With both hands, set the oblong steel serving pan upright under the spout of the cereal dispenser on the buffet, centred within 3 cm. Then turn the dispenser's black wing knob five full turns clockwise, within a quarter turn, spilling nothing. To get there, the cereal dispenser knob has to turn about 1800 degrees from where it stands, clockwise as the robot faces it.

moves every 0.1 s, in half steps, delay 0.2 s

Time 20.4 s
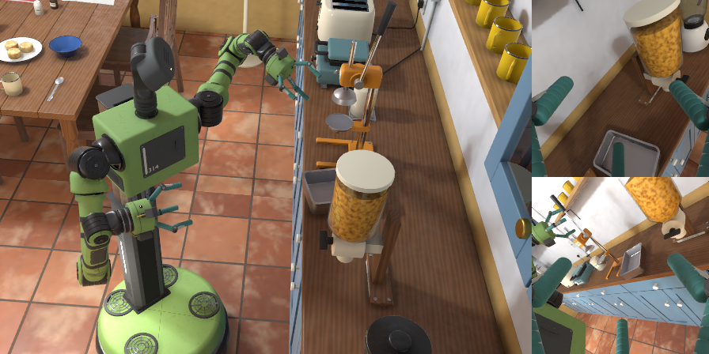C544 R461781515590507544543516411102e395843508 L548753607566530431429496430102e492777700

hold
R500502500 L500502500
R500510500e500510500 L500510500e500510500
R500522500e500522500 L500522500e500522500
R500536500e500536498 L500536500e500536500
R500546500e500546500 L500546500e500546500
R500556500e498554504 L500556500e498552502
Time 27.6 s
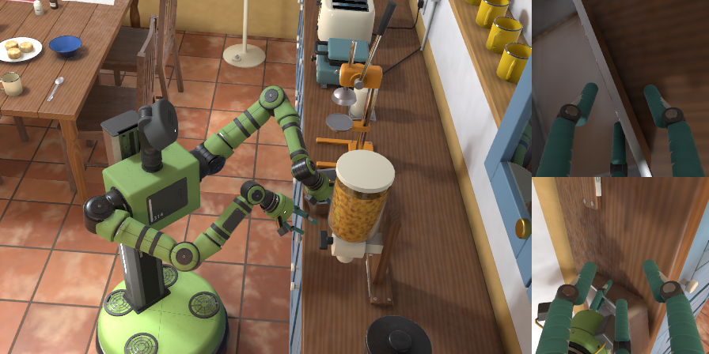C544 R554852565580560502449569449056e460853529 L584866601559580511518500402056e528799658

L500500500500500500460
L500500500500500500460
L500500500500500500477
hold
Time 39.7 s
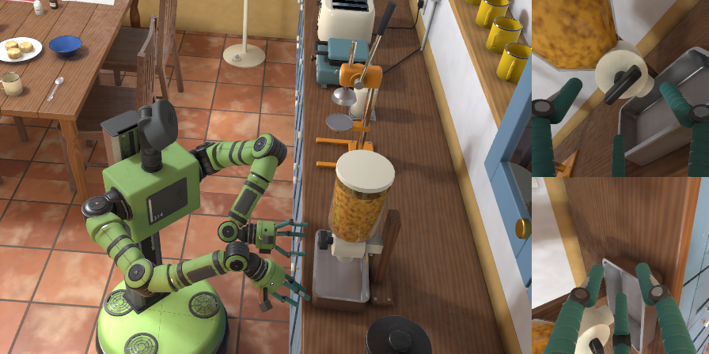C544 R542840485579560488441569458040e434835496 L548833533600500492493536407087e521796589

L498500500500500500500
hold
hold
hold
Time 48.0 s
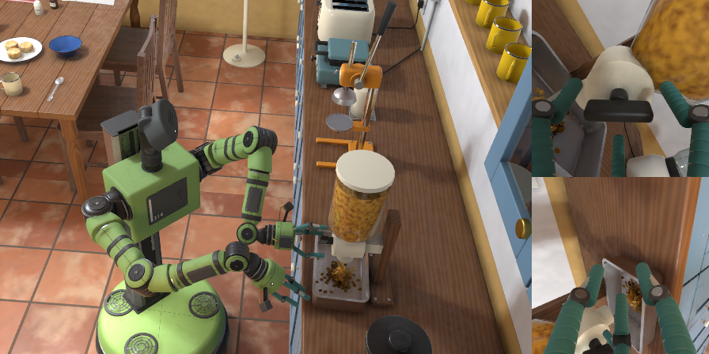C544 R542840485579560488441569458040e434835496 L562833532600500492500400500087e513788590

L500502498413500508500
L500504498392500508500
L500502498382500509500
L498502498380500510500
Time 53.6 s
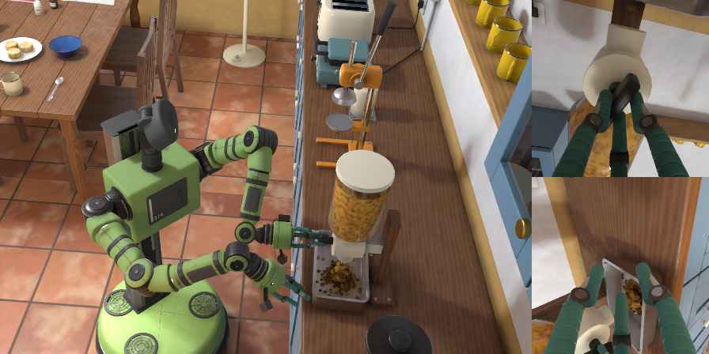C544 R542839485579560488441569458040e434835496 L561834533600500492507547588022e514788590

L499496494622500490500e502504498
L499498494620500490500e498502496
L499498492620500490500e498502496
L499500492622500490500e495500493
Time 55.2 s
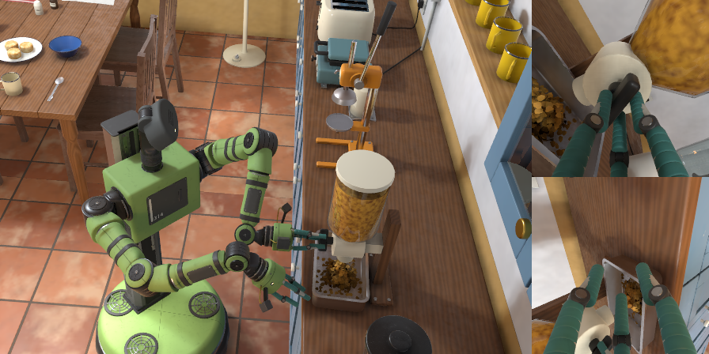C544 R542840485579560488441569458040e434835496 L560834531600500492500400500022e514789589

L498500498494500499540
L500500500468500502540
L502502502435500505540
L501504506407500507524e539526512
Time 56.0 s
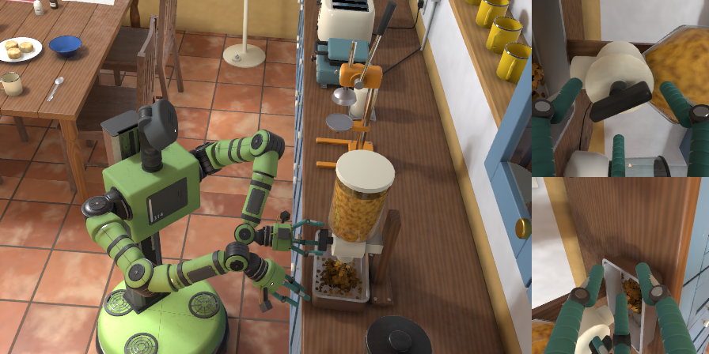C544 R542840485579560488441569458040e434835496 L560834531600500492506425566087e521795591

L500502502378498510500
L502500500380500510500e524526505
L502500500380500508500e510510503
L500498500380500508500e500500500
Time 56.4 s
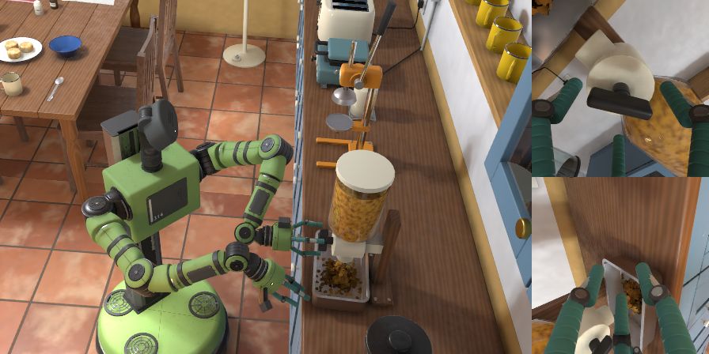C544 R542840485579560488441569458040e434835496 L560834532600500493507483598087e526800593

L498500500378500510500e494496497
L498500500378500510500e498496500
L500500500378500510500e500498500
L500500500380500510500e500500500
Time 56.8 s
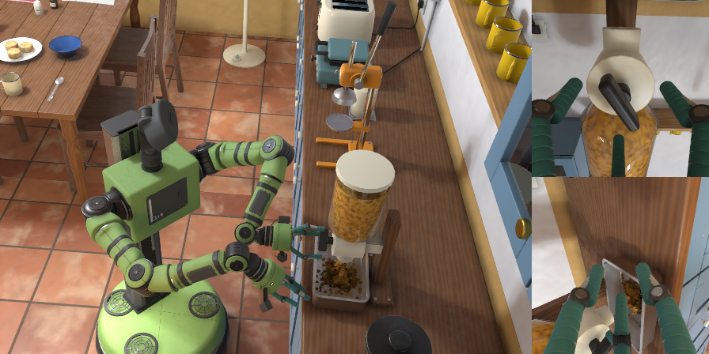C544 R542840485579560488441569458040e434835496 L560834532600500492506557582087e528801593

L500500500380500510500e500500500
L500500500378500510500e500502500
L500500500378500510500e502504500
L500500500378500510500e500502500
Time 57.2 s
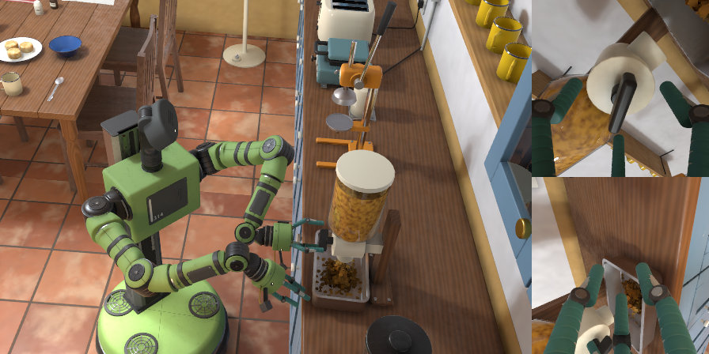C544 R542840485579560488441569458040e434835496 L560834532600500492501600509087e528801593

L500500500380500510500e500500500
L500500500380500508500e496496498
L500500500378500508500e498498500
L500500500378500510500e500500500
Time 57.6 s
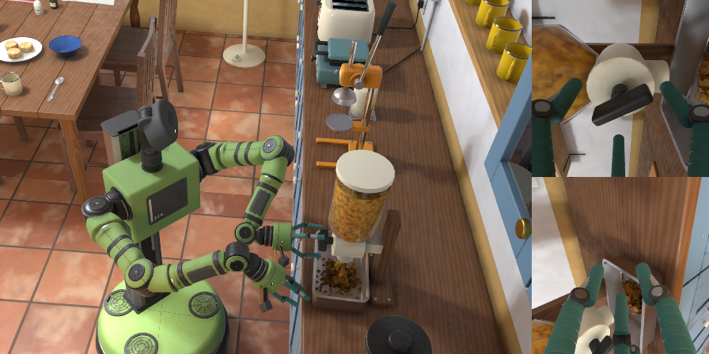C544 R542839485579560488441569458040e434835496 L560834532600500492495578437087e528801593

L500502502378500510500e502500502
L502502504380500510500e502500502
L502504504380500508500e507506505
L500502504390500510500
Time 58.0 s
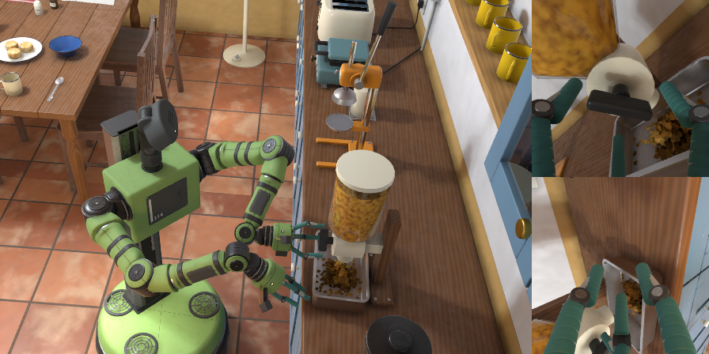C544 R542839485579560488441569458040e434835496 L560834532600500492492511401087e528801593

L500502504405500507500
L502502502439500505500
hold
hold
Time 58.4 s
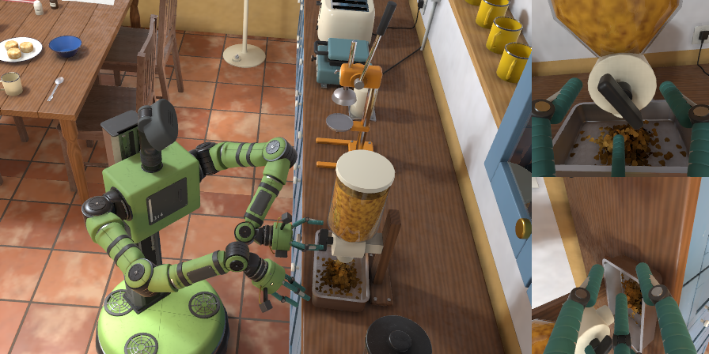C544 R542840485579560488441569458040e434835496 L560835533600500492493452413087e531805594

L500500500500500500460
L500500502500500500460
L500500502500500500460
L500500500500500500460
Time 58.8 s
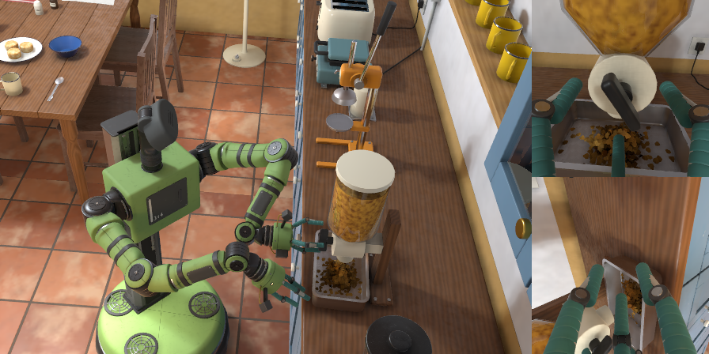C544 R542840485579560488441569458040e434835496 L561835533600500492493449414084e531806594

L500500500500500500460
L500500500500500500460
L500500500500500500467
hold
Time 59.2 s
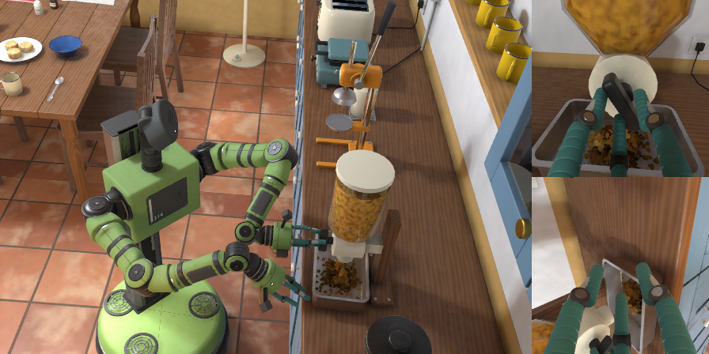C544 R542840485579560488441569458040e434835496 L561835533600500492494449414023e531806595

L500500498506500499500
L500498498532500498500
L500496498565500495500
L500496498595500493500e468458494
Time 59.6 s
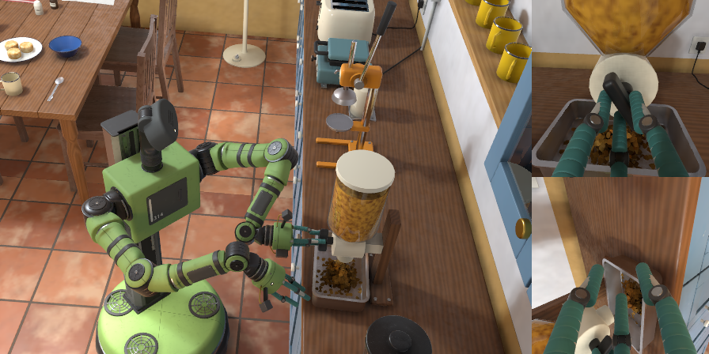C544 R542839485579560488441569458040e434835496 L561835533600500492493451413022e531806595

L498494498612500491500
L498494498620500490500
L498494496622500490500
L498496496622500490500
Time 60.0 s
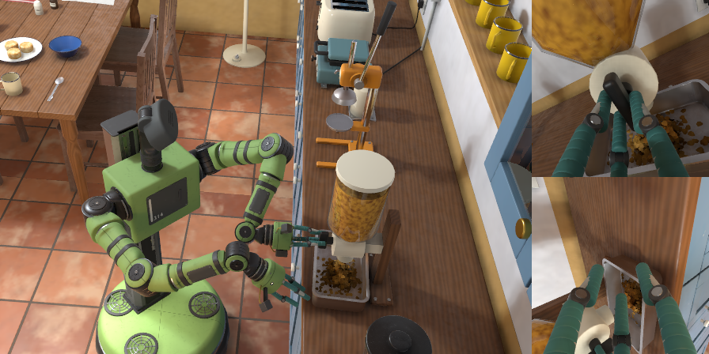C544 R542840485579560488441569458040e434835496 L561834533600500492492518402022e525798593

L498496496622500490500
L499496494622500490500
L499496494622500490500
L499498494622498490500e467480486
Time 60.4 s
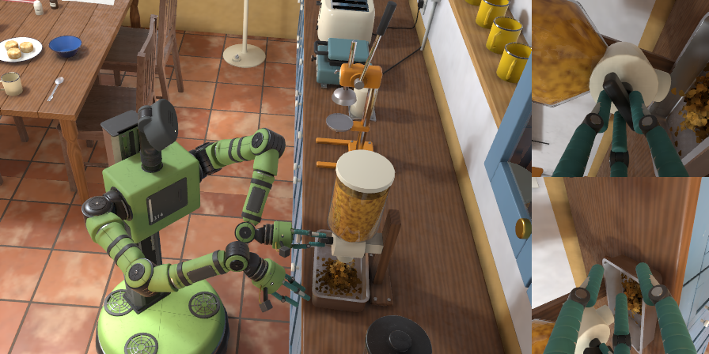C544 R542839485579560488441569458040e434835496 L561833533600500492496582443022e518791591

L499498494622498490500e485492492
L499500494622498490500e493498493
L499500494622498490500e499504494
L499502494622498490500e495500493
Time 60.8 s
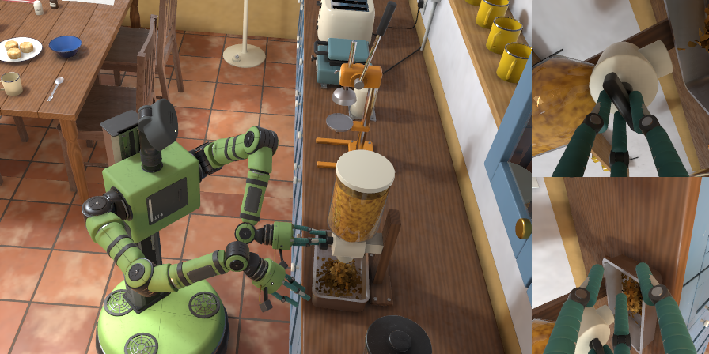C544 R542840485579560488441569458040e434835496 L561833532600500492501599516022e514789590

L499502494622498490500e499502494
L498502496622500490500e502506496
L498502496622500490500e500504496
L498504498622500490500e498504496
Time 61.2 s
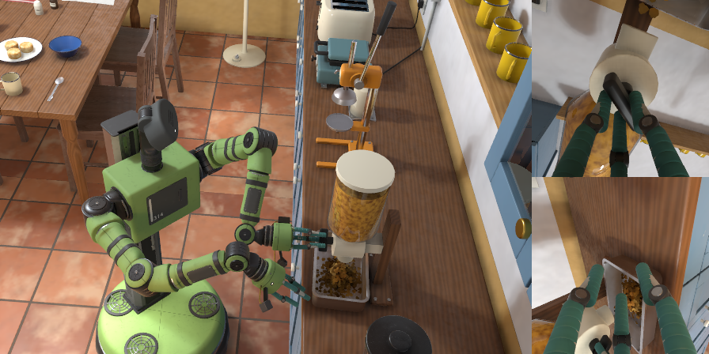C544 R542839485579560488441569458040e434835496 L560834531600500492506559581022e514789589

L498504498622500490500e499502494
L498504498622500490500e496500496
L500504500622500490500e500502496
L500502500622500490500e504504500
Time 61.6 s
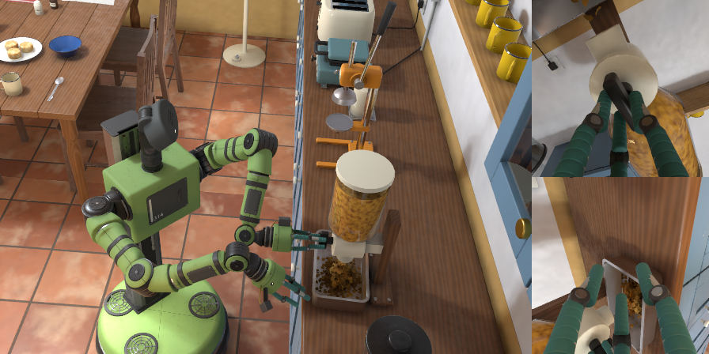C544 R542839485579560488441569458040e434835496 L560834531600500492508495600022e514790588

L500502502622500490500e502502500
L500502502622500490500e502502500
L500502502620500490500e496496500
L500500502612500491500e502500502
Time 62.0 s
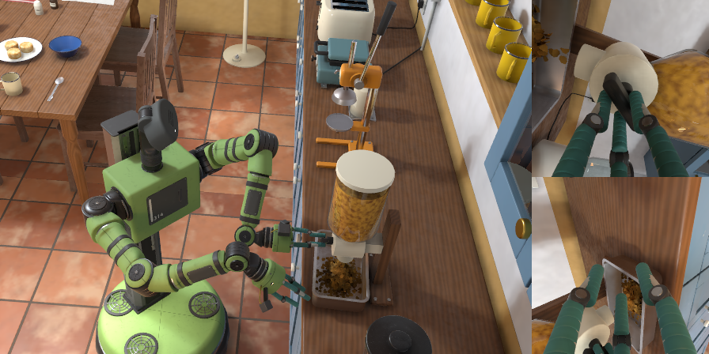C544 R542840485579560488441569458040e434835496 L561835531600500492505420560022e514790588

L500500502595500493500
L500500500561500495500
L498498500529500497500
L498498498
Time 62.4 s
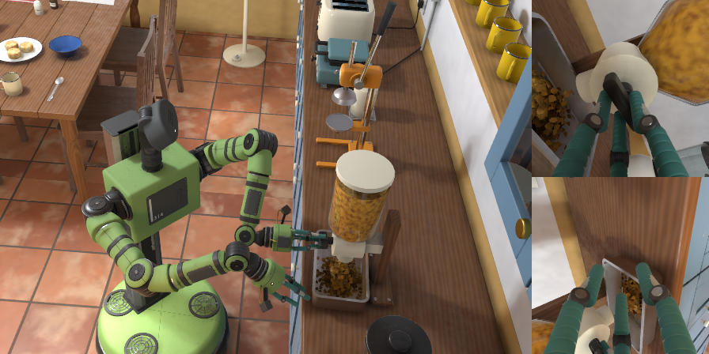C544 R542840485579560488441569458040e434835496 L561835532600500492500400507022e514790588

L498498498502500500500
hold
hold
hold
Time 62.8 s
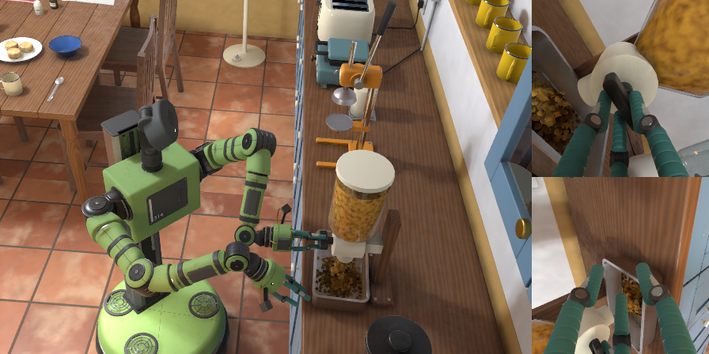C544 R542840485579560488441569458040e434835496 L561835532600500492500400500022e512789588

hold
L498498498500500500540
L498498498500500500540
L500500498498500500540
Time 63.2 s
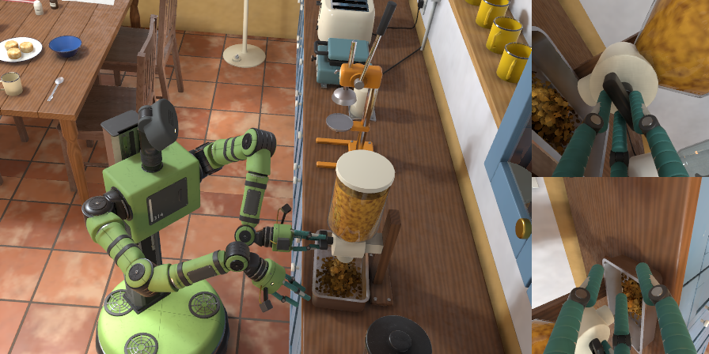C544 R542840485579560488441569458040e434835496 L561835532600500492500400500025e512789588

L500502500498500502540
L502502502500500502523
hold
hold
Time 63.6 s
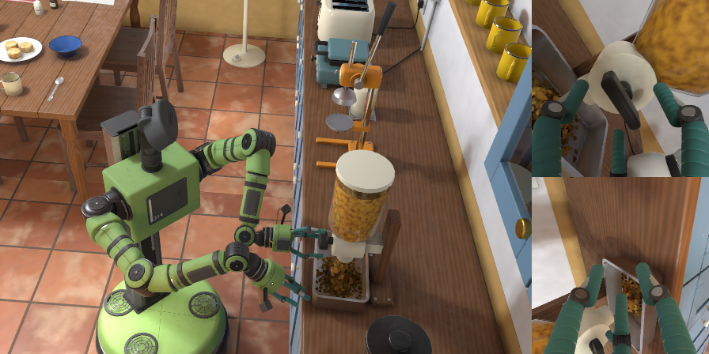C544 R542840485579560488441569458040e434835496 L560835532600500492500400501087e512789588

hold
L500500500486500500500
L500498500455500503500
L500498500421500505500
L500496500396500508500
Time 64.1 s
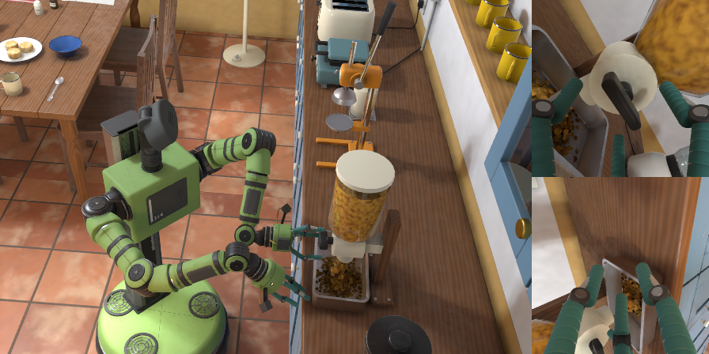C544 R542840485579560488441569458040e434835496 L560835532600500492501400505087e513789588

L500496500384500509500e545530515
L500496500380500510500
L502498500380500510500
L502498500380500510500
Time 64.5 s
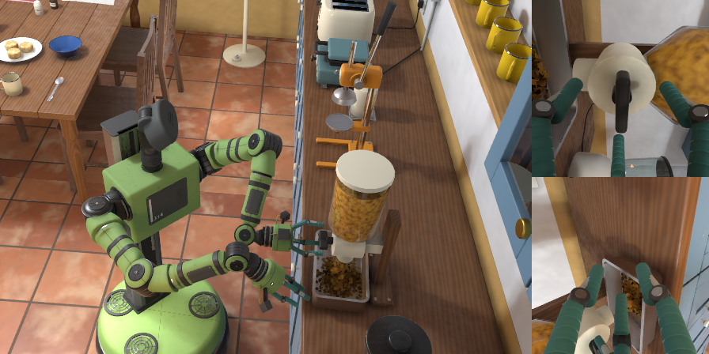C544 R542840485579560488441569458040e434835496 L560834532600500492505424565087e521794591

L500498500378500508500
L500500500378500508500e524526505
L500500500378500510500e510512501
L500500500380500510500e504504500
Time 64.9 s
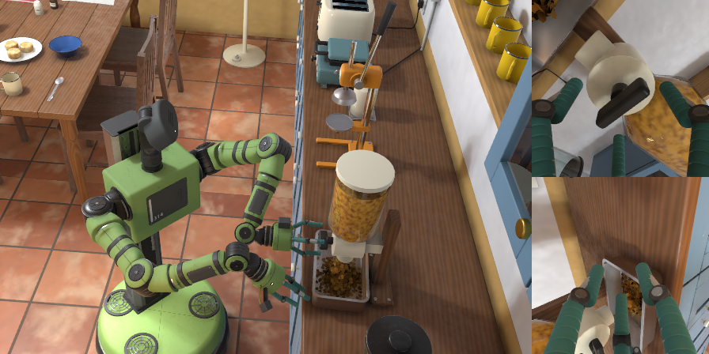C544 R542840485579560488441569458040e434835496 L560834532600500492508481598087e526799593

L498500500380500510500e504504500
L500500500380500510500e502502500
L500500500378500510500e498500500
L500500500378500510500e500500500
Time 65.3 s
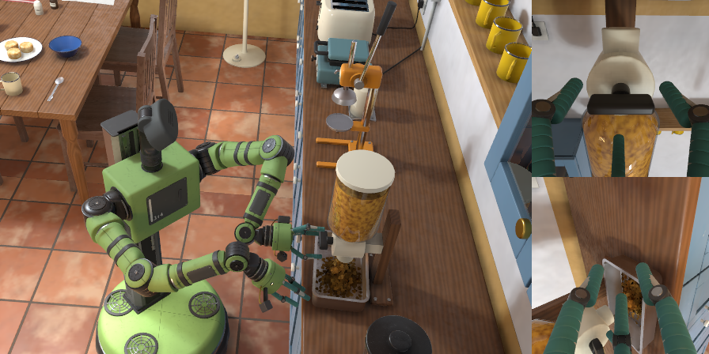C544 R542839485579560488441569458040e434835496 L560834532600500492506555583087e528801593

L500500500378500508500e498498500
L500498500380500510500e498498500
L500500500380500510500e498498500
L500500498378500510500e498498500
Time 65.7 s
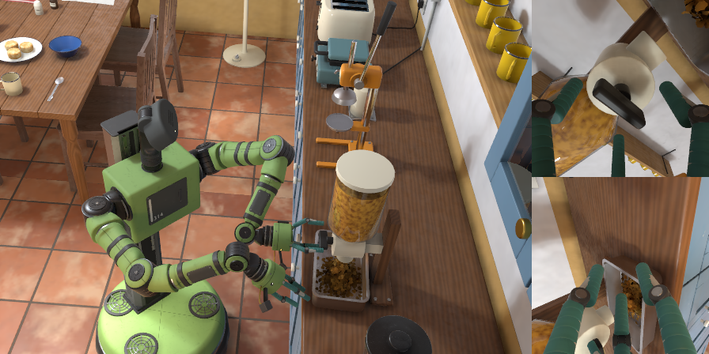C544 R542839485579560488441569458040e434835496 L560834532600500492501598521087e528801593

L500500500378500510500e500502498
L500500500378500510500e502504500
L500500500380500510500e502502500
L500498500380500510500e500500500
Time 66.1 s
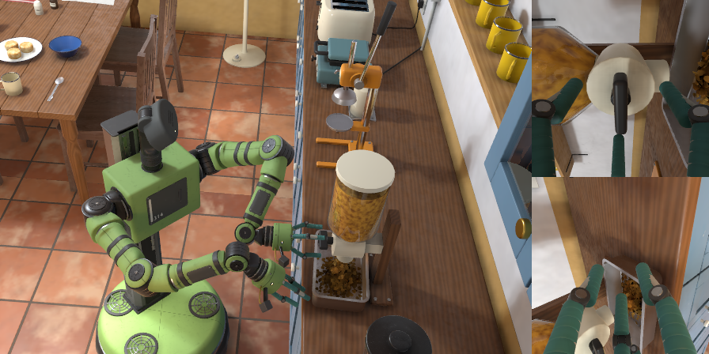C544 R542840485579560488441569458040e434835496 L560834532600500492495579439087e528801593

L500496500378500508500e500500500
L500496500378500508500e502502502
L500496500384500509500e504502502
L500496500394500510500e506504503
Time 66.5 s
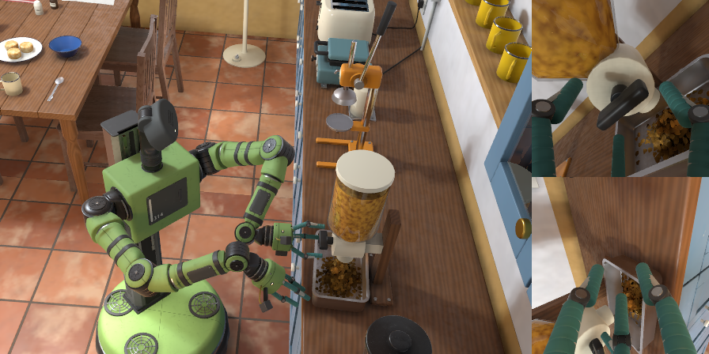C544 R542839485579560488441569458040e434835496 L560834532600500492492523403087e528801593

L500496500417500507500
L500498500453500505500
hold
L500500500498500500500
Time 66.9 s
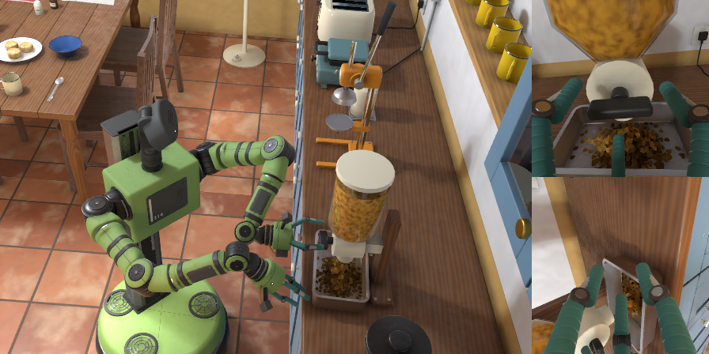C544 R542839485579560488441569458040e434835496 L560833532600500492493453412087e529803594

L500500500500500498460
L500500500500500500460
L500500500500500500460
L500500500500500500460
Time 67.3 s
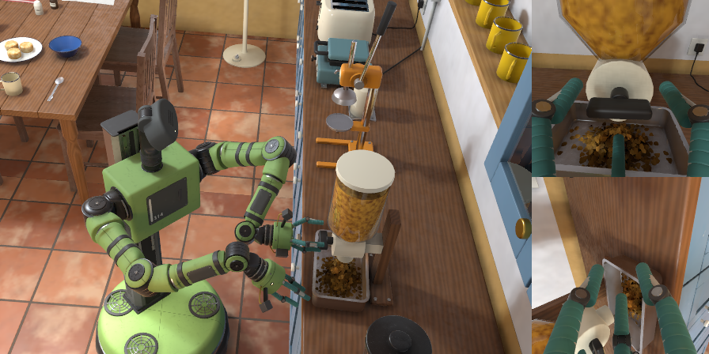C544 R542840485579560488441569458040e434835496 L560833532600500492493450414075e529803594

L500500500500500500460
L500500500500500500469
hold
hold
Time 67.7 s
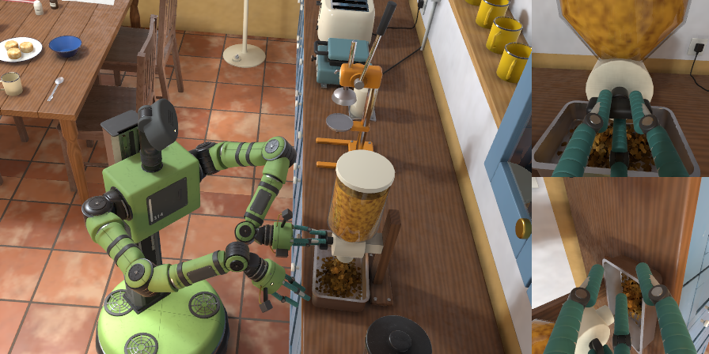C544 R542840485579560488441569458040e434835496 L560833532600500492493450414023e530803594

L500500500514500498500
L500500498545500495500
L500500496579500493500
L498500496604500492500
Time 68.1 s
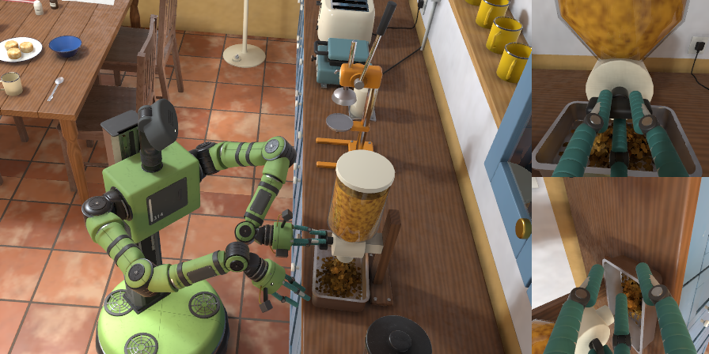C544 R542840485579560488441569458040e434835496 L560833532600500492493458409022e529802594

L498502496616500491500e459460487
L498502496620500490500
L498502496620500490500
L500502498620500490500
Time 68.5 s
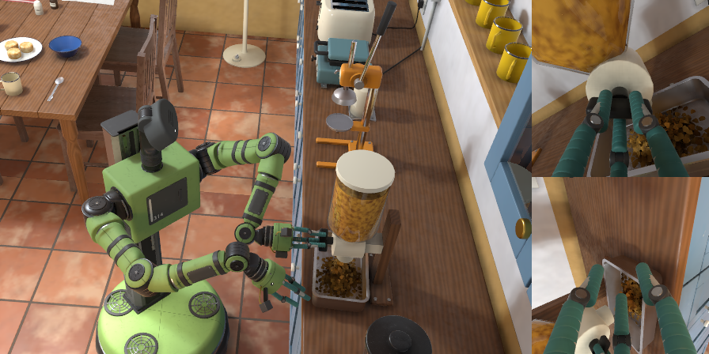C544 R542840485579560488441569458040e434835496 L560834531600500492493527404022e522796591

L500502498622500490500
L500502498622500490500
L500502500622500490500e475484491
L500502500622500490500e491496495
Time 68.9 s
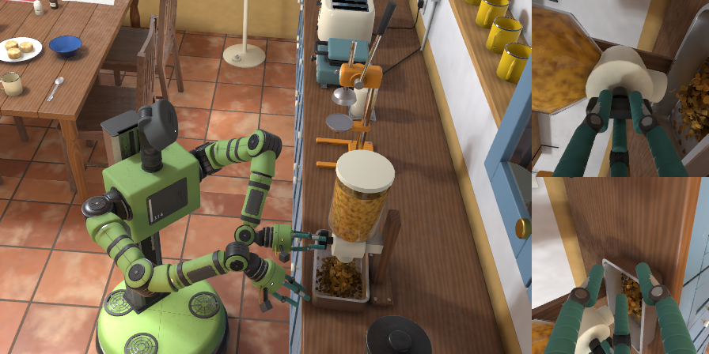C544 R542840485579560488441569458040e434835496 L560834531600500492496586450022e515791589

L500502500622500490500e496498500
L500502500622500490500e500500500
L500500502620500490500e506502503
L500500502622500490500e502500502
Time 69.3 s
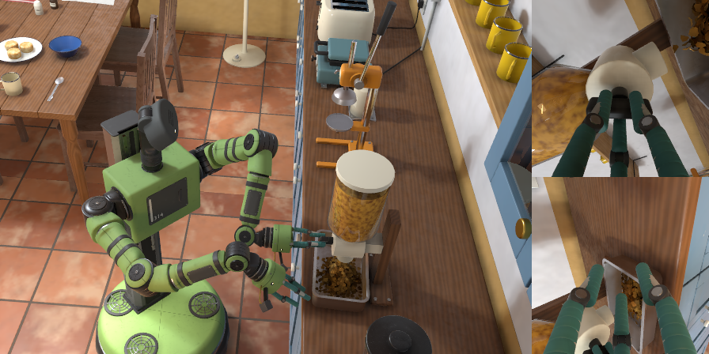C544 R542840485579560488441569458040e434835496 L560835531600500492501599515022e514790588

L500500502622500490500e504500502
L500498502622500490500e498498502
L500498502622500490500e500498502
L500498502622500490500e500498502
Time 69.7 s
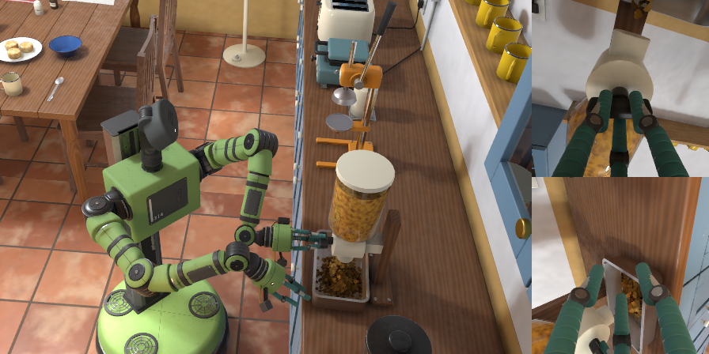C544 R542839485579560488441569458040e434835496 L561835532600500492507552585022e514790588

L500496500622500490500e502498502
L500496500622500490500e502498504
L500496500622500490500e502500504
L500496500622500490500e496496502
